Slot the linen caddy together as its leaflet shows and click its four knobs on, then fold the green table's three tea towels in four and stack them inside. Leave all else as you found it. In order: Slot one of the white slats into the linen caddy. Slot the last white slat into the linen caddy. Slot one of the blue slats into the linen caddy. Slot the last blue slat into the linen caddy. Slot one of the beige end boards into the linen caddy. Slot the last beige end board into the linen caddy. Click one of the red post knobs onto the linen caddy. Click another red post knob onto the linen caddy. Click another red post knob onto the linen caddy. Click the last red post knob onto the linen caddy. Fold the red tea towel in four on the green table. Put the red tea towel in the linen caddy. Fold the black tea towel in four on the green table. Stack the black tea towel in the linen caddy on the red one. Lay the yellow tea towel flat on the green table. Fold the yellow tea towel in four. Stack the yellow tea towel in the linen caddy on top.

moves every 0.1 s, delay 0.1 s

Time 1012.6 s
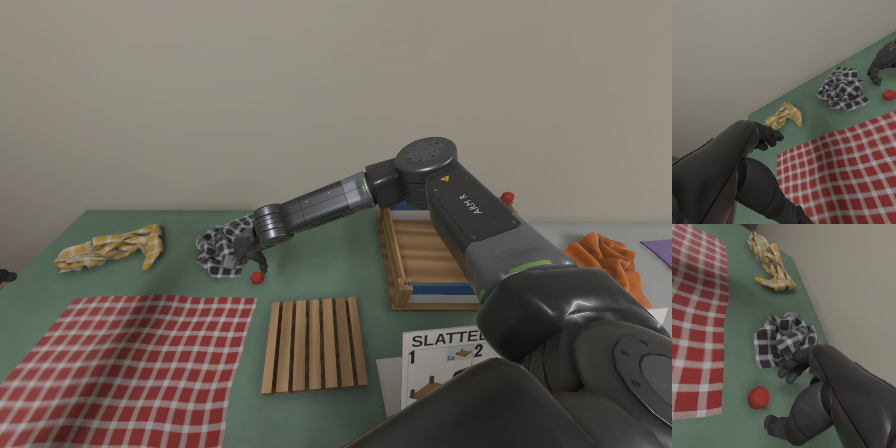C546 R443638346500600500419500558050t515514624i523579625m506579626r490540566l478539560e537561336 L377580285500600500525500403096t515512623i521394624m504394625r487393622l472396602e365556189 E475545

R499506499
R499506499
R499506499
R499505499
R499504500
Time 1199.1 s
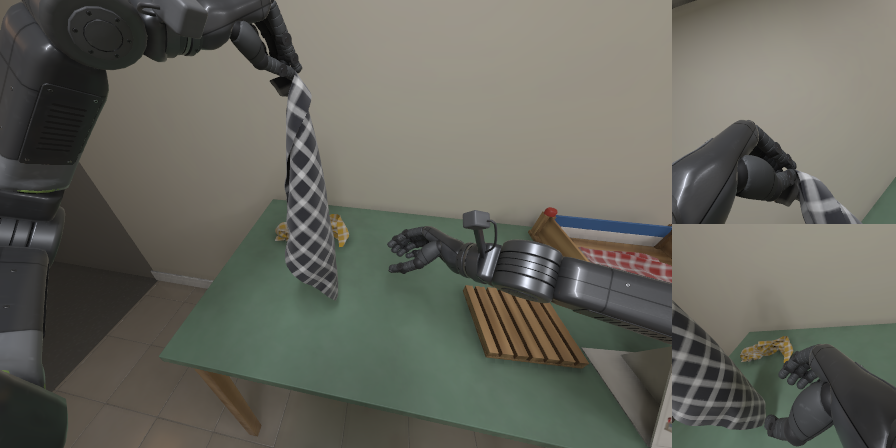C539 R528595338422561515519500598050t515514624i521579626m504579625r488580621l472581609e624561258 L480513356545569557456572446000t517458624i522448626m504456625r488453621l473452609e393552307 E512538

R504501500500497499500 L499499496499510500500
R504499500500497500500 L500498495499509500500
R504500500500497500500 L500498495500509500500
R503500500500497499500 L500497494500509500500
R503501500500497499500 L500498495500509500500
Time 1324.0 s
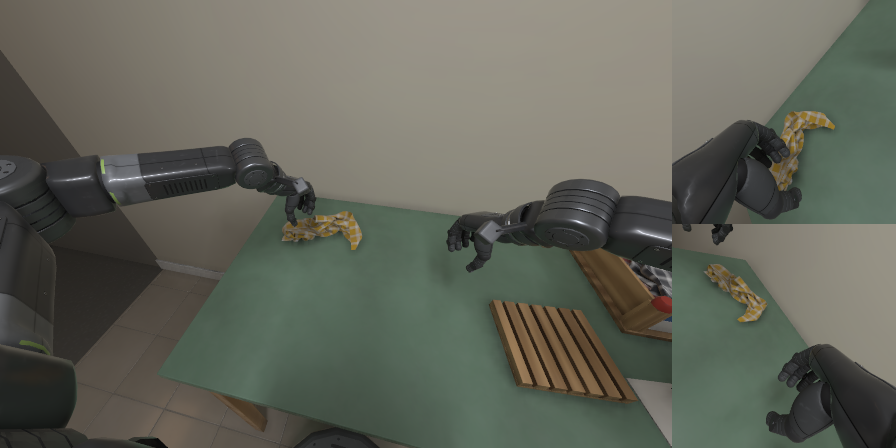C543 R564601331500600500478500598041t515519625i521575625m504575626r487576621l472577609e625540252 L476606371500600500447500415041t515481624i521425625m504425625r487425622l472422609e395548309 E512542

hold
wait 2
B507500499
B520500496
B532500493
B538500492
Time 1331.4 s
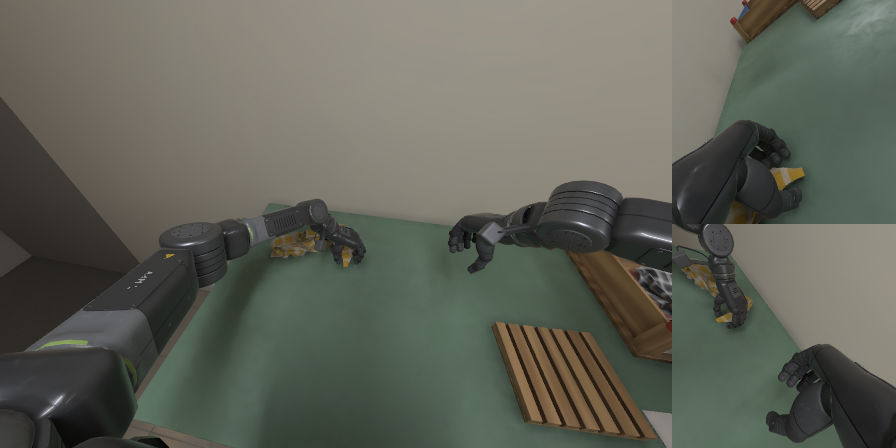C543 R565601331500600500478500598041t515519625i521575625m504575626r487576621l472577609e625540251 L507656375500600500400500491039t515481624i521427625m504427625r487429622l472428609e435584320 E512542

Lt500495500i500504500m500504500r500506500l500505500
Lt500495500i500504500m500504500r500506500l500505500
Lt500494500i500504500m500504500r500506500l500505500
Lt500493499i500504500m500504500r500506500l500505500
L500502498i500504500m500504500r500506500l501505500
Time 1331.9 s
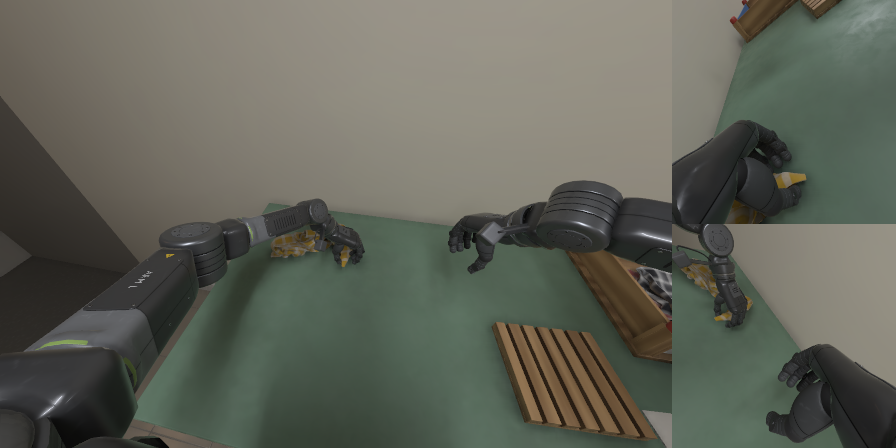C543 R565601331500600500478500598041t515519625i521575625m504575626r487576621l472577609e625540251 L507656375499600500400499491031t515479625i521432625m504434625r487438622l472436609e435584320 E512542

Lt500492499i500504500m500504500r500506499l501504500
Lt500495500i500504500m500504500r500506499l500504500
Lt500496500i500504500m500504500r500506500l500504500
Lt500496500i500504500m500505500r500505500l500504500
Lt500495500i500505500m500505500r500505500l500504500
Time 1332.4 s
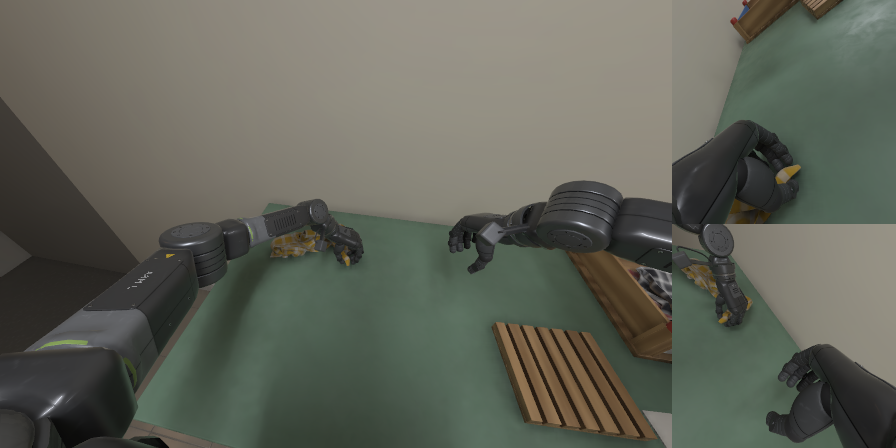C543 R565601331500600500478500598041t515519625i521575625m504575626r487576621l472577609e625540251 L507656374500600500400500491018t515471624i521438625m504440625r487447622l472443609e435584319 E512542

L498502499t500495500i500505500m500505500r500505500l500504500
Lt500494500i500505500m500505500l500504500
Lt500493500i500505500m500505500l500505500
Lt500493500i500505500m500505500
Lt500491499i500505500m500505500
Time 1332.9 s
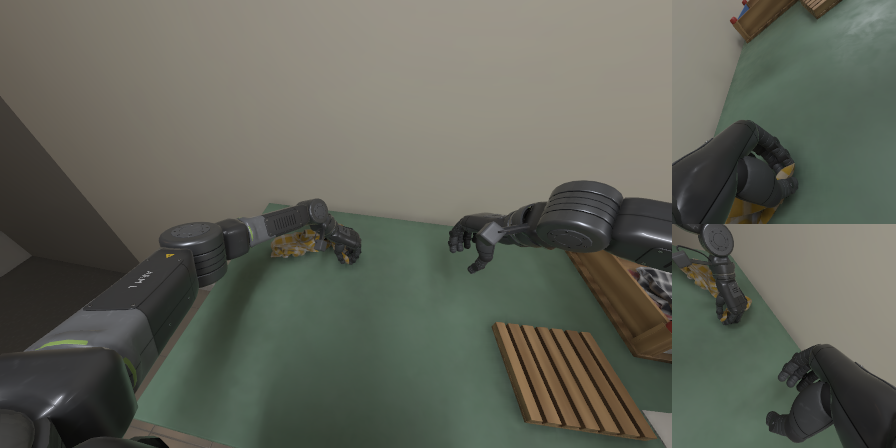C543 R565601331500600500478500598041t515519625i521575625m504575626r487576621l472577609e625540251 L507656375499600500400499491007t515468625i521445626m504448625r487453622l472449609e435584320 E512542

L500502498t500490499i500506500m500505500
Lt500490499i500506499
Lt500490499
L499502499t501487496i499505498m500504498
L499502499t502473490i498513495m501508496
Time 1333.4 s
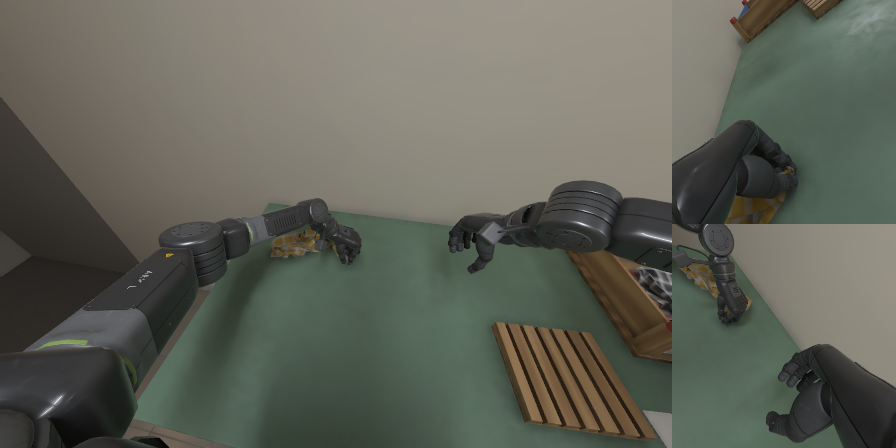C543 R565601331500600500478500598041t515519625i521575625m504575626r487576621l472577609e625540251 L507656375499600500400499491000t515465627i522450626m504450627r487453622l472451609e435584320 E512542

Lt504461481i497520491m502512494
Lt505457478i497522489m502513493
L499501498
hold
hold
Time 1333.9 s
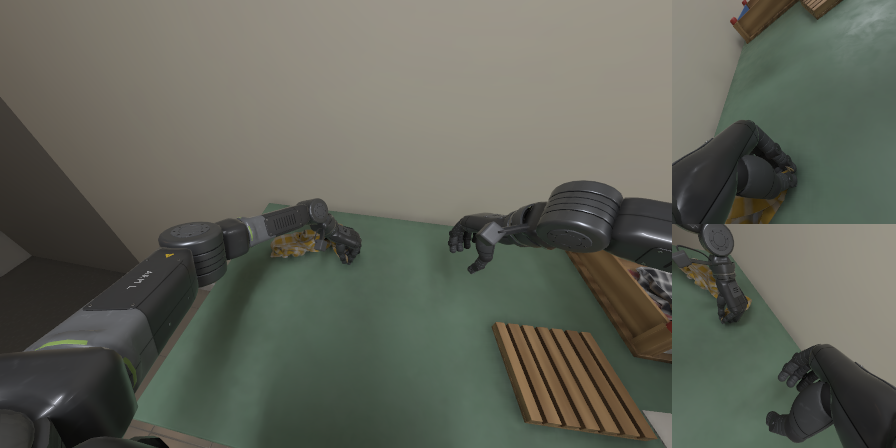C543 R565601331500600500478500598041t515519625i521575625m504575626r487576621l472577609e625540251 L507656374500600500400500491000t515464626i522451625m503451626r487453622l472451609e435584320 E512542

L499502499
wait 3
L499495499t504462482i497518491m502511494
L498490499t503466485i498516493m502510495
L498482498500499499500t503469487i498515494m501510495
L498476497500498499500t503471488i498514494m500509495
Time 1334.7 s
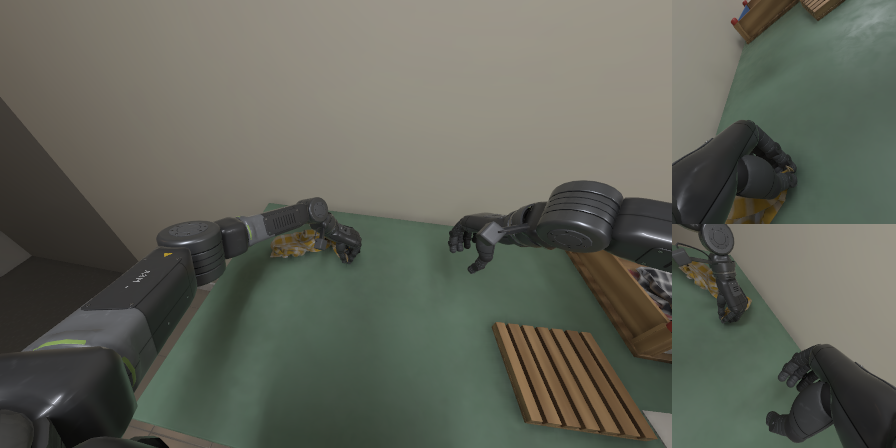C543 R565601331500600500478500598041t515519625i521575625m504575626r487576621l472577609e625540251 L507654374500600500400500491000t515464626i521450625m505450627r487453622l472451609e434583320 E512542

L499469497t503472489i501513495
L499467497499498500500t504473490i503511496m502508496
L498467497499498499500t503474490e489480503
L498467496500498498500t501474491e487481502
L498466496501498497500t501475491i497510496
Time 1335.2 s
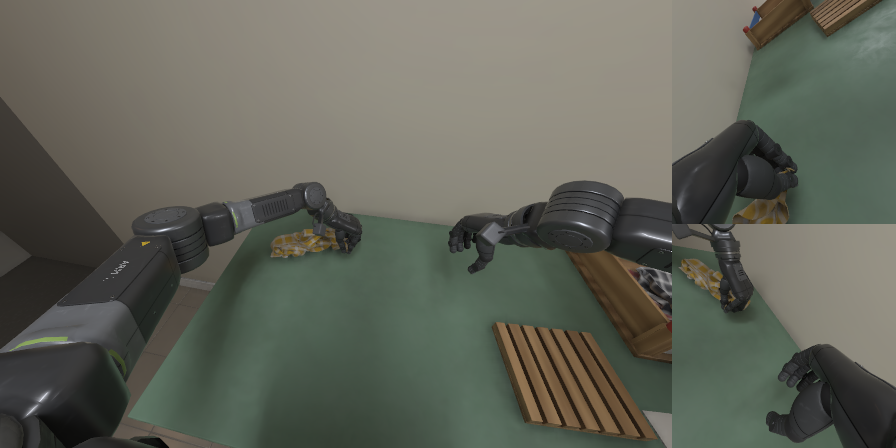C543 R565601331500600500478500598041t515519625i521575625m504575626r487576621l472577609e625540251 L507639373501600500401501488000t516464626i523451625m504450627r487453622l472451609e427575321 E512542

L498467495501498496500
L497467495501498496500
L497467495500497496500
L498467495500497495500
L499467494501498495500t502476491
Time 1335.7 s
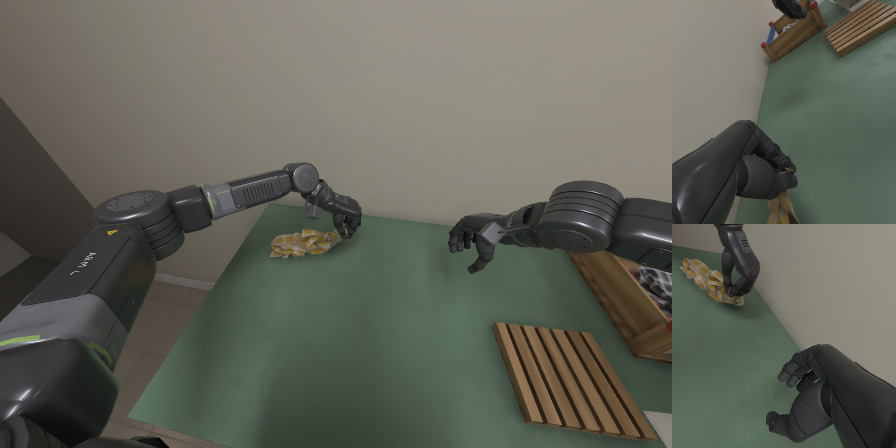C543 R565601331500600500478500598041t515519625i521575625m504575626r487576621l472577609e625540251 L506622371507600501402507483000t515464626i521451625m504451627r487453622l472451609e419568320 E512542

L498467494501498495500e487485497
L498468493501498496500
L498467493501497496500
L498468493501497495500
L498467493501498495500
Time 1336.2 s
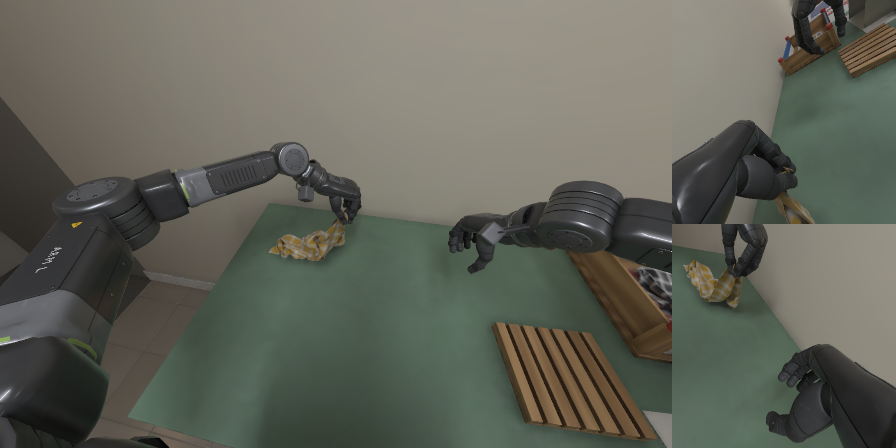C543 R565601331500600500478500598041t515519625i521575625m504575626r487576621l472577609e625540251 L506605369515599504403516479000t515465626i521451625m504451627r487453622l472451609e412561318 E512542

L498466493501498495500
L498467493501498496500
L497467493501497496500e490487496
L498467492501497495500e492486496
L498468492500498495500
